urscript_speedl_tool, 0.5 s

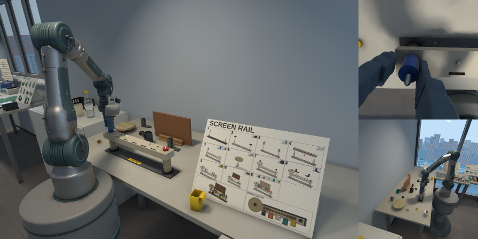R -401 440 1178, 0 100 0, 58 0 -81, 37. Base. Camera 588, -2 34 94, 100 7 0

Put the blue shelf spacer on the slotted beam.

speedl(in_tool([0.000, 0.003, -0.016, 0.00, 0.00, 0.00]), a=5)
rq_move(151)
set_base([0.000, 0.000, 0.000])
